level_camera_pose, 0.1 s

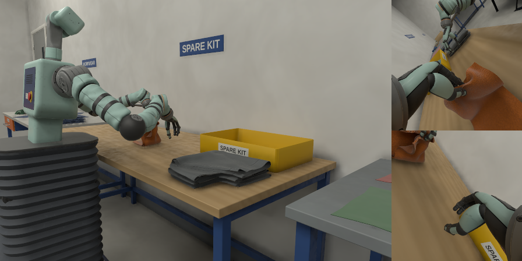R -112 243 1363, 7 99 12, 48 -14 87, 37, tips 13 14 104, 17 64 105, 3 64 105. L -247 222 1611, 11 99 -13, -63 17 76, 4, tips 13 -25 105, 18 -41 105, 2 -43 107. Base. Camera 349, 0 16 99, 100 0 0
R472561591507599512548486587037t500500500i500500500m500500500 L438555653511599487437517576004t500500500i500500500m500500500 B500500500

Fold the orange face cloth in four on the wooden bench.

R472561591506599512548486587037m500501500 L438555653511598487437517576000t504463482i496524486m503515491
